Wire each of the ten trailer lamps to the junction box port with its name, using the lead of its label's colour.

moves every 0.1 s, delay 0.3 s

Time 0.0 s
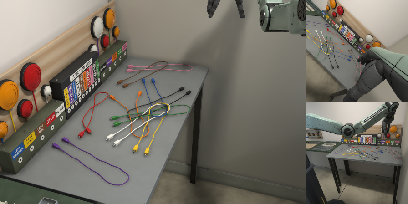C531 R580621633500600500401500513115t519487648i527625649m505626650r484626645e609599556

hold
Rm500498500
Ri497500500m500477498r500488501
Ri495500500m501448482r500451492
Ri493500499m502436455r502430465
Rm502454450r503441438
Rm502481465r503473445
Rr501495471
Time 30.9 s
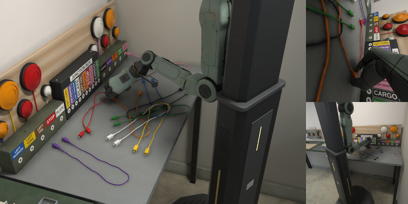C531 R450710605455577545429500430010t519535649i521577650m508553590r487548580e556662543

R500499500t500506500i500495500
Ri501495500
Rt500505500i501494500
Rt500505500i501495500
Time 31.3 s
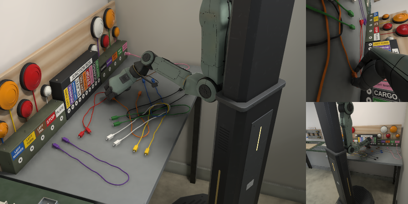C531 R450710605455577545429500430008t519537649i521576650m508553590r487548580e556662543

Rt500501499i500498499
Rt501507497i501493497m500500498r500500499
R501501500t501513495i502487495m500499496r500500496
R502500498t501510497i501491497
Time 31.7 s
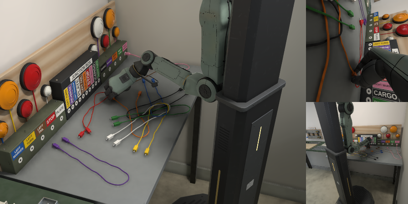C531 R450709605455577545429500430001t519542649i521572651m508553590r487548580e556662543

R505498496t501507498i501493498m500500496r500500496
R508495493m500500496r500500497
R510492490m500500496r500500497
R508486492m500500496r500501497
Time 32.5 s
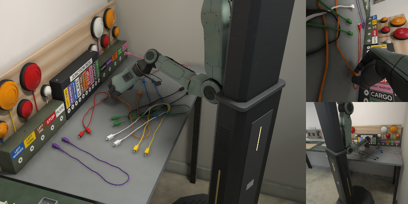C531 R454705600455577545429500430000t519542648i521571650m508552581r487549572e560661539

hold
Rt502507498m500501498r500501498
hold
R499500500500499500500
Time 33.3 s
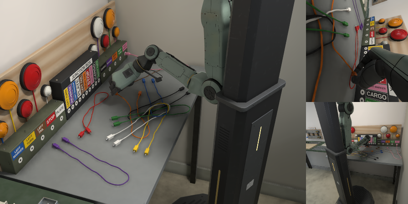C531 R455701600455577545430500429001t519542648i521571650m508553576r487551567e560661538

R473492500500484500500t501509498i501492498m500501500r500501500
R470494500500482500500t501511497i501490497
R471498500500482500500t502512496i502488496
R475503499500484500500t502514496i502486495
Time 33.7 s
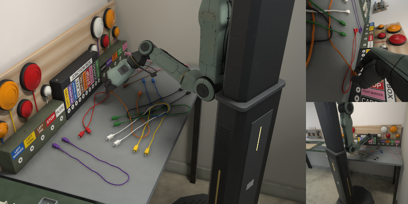C531 R447697600448577538441500419001t520542648i521571650m508553576r487551567e554662545

R480506499500488500500t502515495i503484494
R484508500500491500500t502513496i502486496
R489508501t502512496i502488496
R493507502499498500500t501510497i501490497
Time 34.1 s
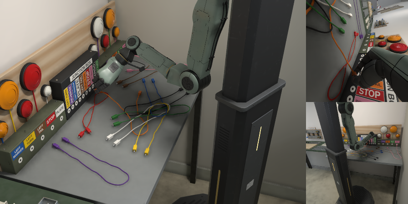C531 R434697599440577524463501407000t520543648i521571650m508554576r487552567e540661557

R497504501t501507498i501493498
hold
R500500500
hold
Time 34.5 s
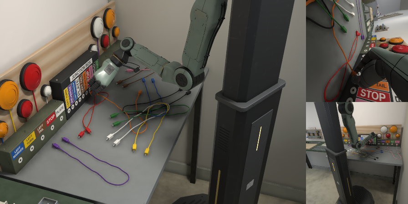C531 R430701600439577520469500405000t520543648i521571650m508554576r487552567e535660562

hold
hold
hold
R498501501
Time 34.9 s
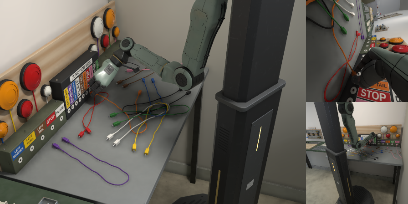C531 R430701600439577520469500405001t520543648i521571650m508554576r487552567e534660562

R496501502
R494501503501500501500
R493501503
R495501502
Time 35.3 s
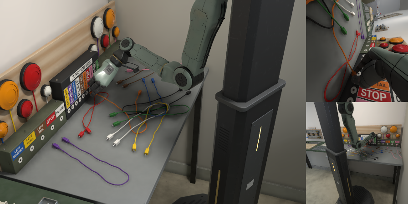C531 R429701600439577520469500405001t520543648i521571650m508554576r487552567e534660563

R496500501
R496500501
R496500502i501491497
R496500502t500510497i502489496
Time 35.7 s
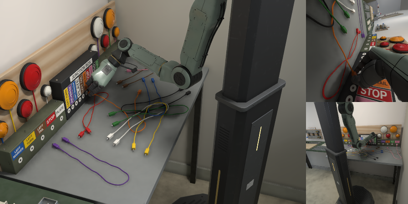C531 R427701601438576520469501405001t520543648i521571650m508554576r487552567e533660564

R496500502500500500500t500512497i502487496
R496500502t500513496i502486496
Rt501515495i503484495
Rt501517494i503482493
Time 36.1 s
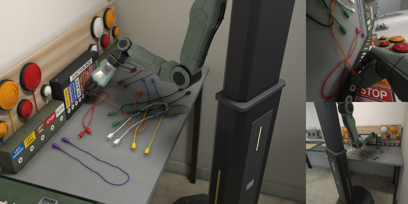C531 R426701601438576520469500405000t520543648i522571650m508554576r487552567e532659564

hold
hold
hold
R497500502t501519493i503481493
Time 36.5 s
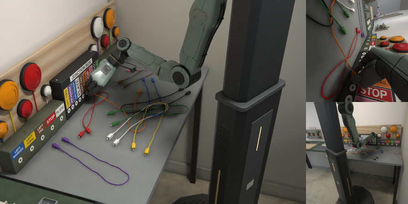C531 R426701601439576520469500405000t520543648i522570650m508554576r487552567e531659565

Rt501520493i503480493
R496500502i503480492
R495501503i504479492
R494501503
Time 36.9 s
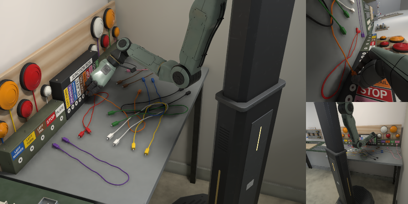C531 R426701601439576520470500405000t520543648i521570650m508554576r487552567e531659565

R493500503
R493500503
R493501503
R492501503
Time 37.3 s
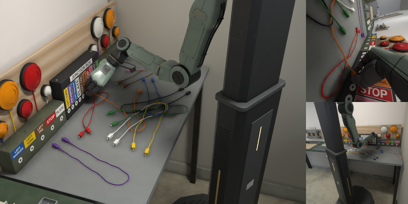C531 R425701602439576520470500405000t520543648i523570650m508554576r487552567e531659565

R492501503
R493501503
R493500503
hold
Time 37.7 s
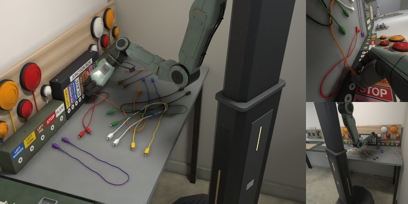C531 R424701602439577520470500405000t520543648i523570650m508554576r487552567e530659566

hold
R498501502t501519493i502481492
R502500500t500513496i501486495
R502500500t500504499i500495499
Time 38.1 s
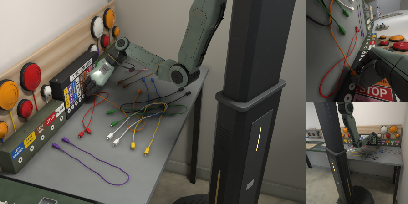C531 R424701602439577520470500405000t521543648i523570650m508554576r487552567e530659566

R501499500t501500500i501500500
Rt501499500i501500500
Ri501500500
Rt500499500
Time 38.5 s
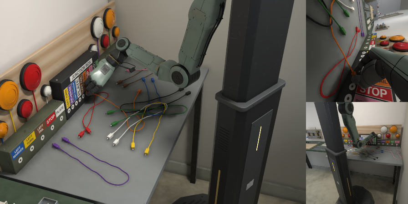C531 R425701602439576520469500405001t520543648i522571650m508554576r487552567e531659565

Rt500498499i499501499
R501500500t500498500i499501499
Rt500499500
hold
hold
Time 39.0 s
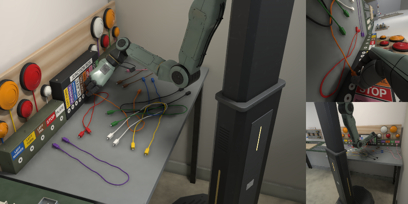C531 R425701602438576520469500405004t521541648i523573650m508554576r487552567e531659565

R500499500
R500498500
R501495500
R502493499
R503493499m500500501r500500501
R505492499t500497500i500502500m500499506r500498505
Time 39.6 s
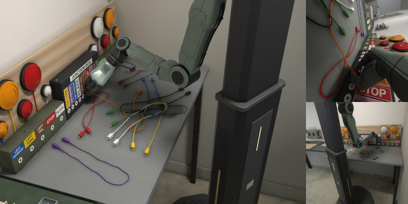C531 R425701602439576520469500405005t520540648i522574650m508554576r487552567e531659565

R511489497t500496500i499503500m500500507r500499506
R516485496500501499500t499496500m500500507r500499506
R519486498499504498500i498501500m499500507r500499506
R519488501498506496500m499500503r500498505
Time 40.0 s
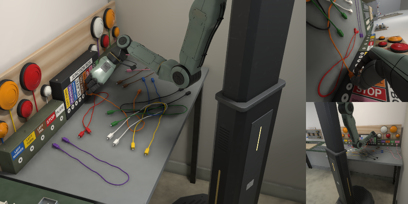C531 R426698602439576520469501405005t520539648i522574650m508554578r487551569e532659564

R514493505498509494500i499500500m500500503r500498504
R509498510497512493500m500500502
R506501512496514493500m500499503
R505501513496514493500r500500501
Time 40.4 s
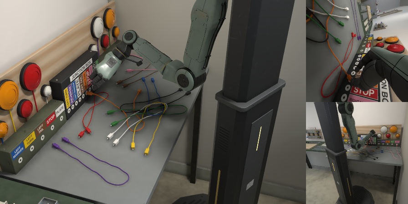C531 R434692600442578522464500407010t520536648i521577650m508553586r487549577e537661561

R505501513496514492500
R505501513496514492500
R504501513495514493500
R504501514495514494500
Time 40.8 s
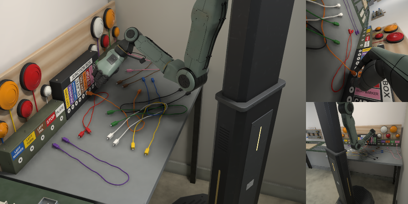C531 R439692605456585528447500415010t520536648i521577650m508553589r487548579e537661561

R505501514494513494500
R505501514494513494500
R505501514494514494500
R505501514494514495500
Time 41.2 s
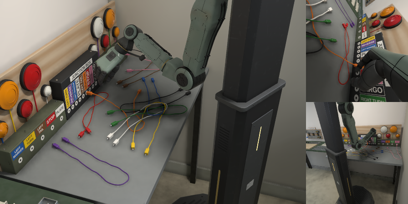C531 R441692611471591528430500429010t520536648i521577650m508552589r487548580e536660563

R505501514493514495500
R505501515493514495500
R506501515493514496500
R506501515493514497500
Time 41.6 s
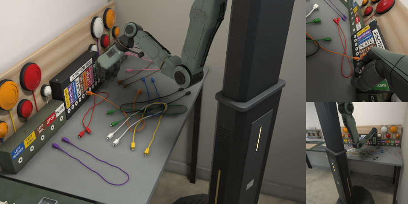C531 R445693617484596523417500445010t520536648i521577650m508552589r487548580e534660565

R506501515492514497500
R506501515492514497500
R506501515492513497500
R506501515492513498500
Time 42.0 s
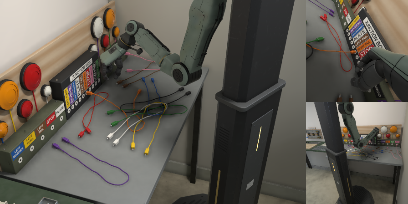C531 R448694623494599514407500464010t520536648i521577650m508552589r487548580e532659569

R506501515492514499500
R506501515492514499500
R507502515492514499500
R507501515492514500500
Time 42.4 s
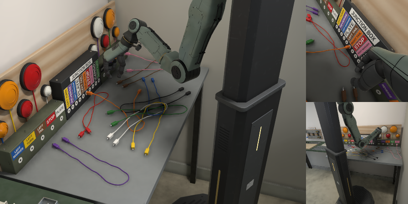C531 R451695629499600501401500484010t520536648i521577650m508552589r487548580e531658573

R507502515492514500500
R507502515492514501500
R507502515492514501500
R508502515492513501500
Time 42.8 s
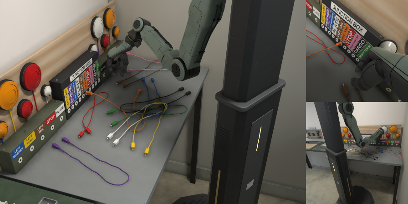C531 R454695635499599488400499506010t520536648i521577650m508552589r487548580e532657576

R508503515492513502500
R508504515492514503500
R508503515492514503500
R508503514493514503500
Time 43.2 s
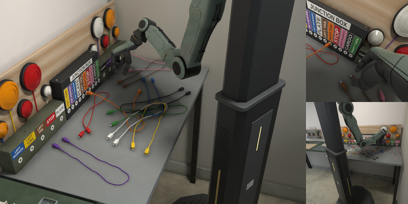C531 R457696642493597476404500527010t520536648i521577650m508552589r487548580e533657578

R508504515493514504500
R508505514493514504500
R507504512494512504500
R507503511495510504500
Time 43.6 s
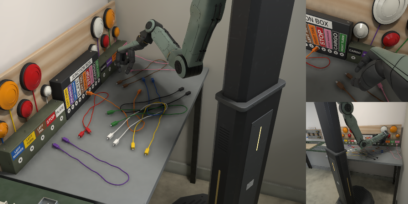C531 R460697648482593467412500547010t520536648i521577650m508552589r487548580e536657579

R505502507496508503500
R503501504498505501500
hold
R500500501
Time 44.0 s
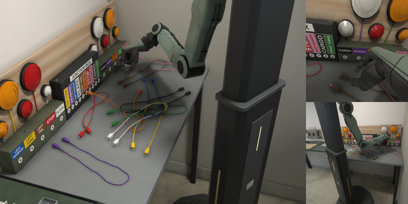C531 R463699653470588463422499562010t520536648i521577650m508552589r487548580e538657579

hold
hold
R496503495
R492507490
R487513483
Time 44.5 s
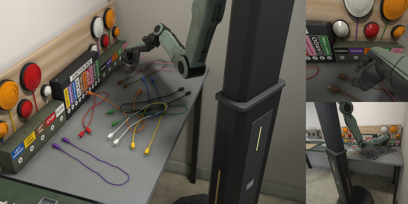C531 R464699654467587463424500566010t520536648i521577650m508552589r487548580e539657579

R483516479
R485517482
R491515489
R496512495
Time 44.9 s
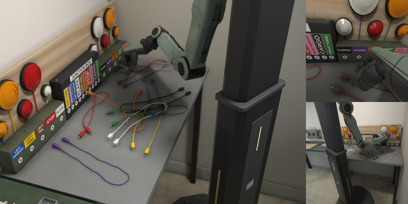C531 R461702650467587463424500565010t520536648i521577650m508552589r487548580e538658576

R498509498
R499505499
R500503499500499500500
hold
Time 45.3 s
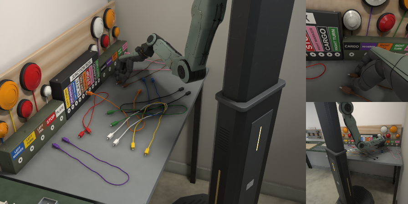C531 R456709645467587463424500565010t520536648i521577650m508552589r487548580e538659573

hold
R500501500i500499500
R500499500t499503500i500496500
hold
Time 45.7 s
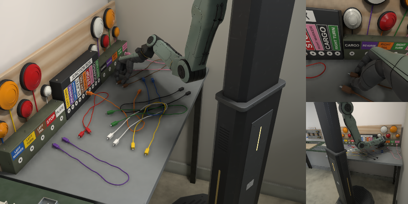C531 R456709645467587462424500565010t520536648i521577650m508552589r487548580e538659573

Rt499503500i500496500
R500500500t500503500i501496500
Rt500503500i501496500
R500501500t500503500i501496500
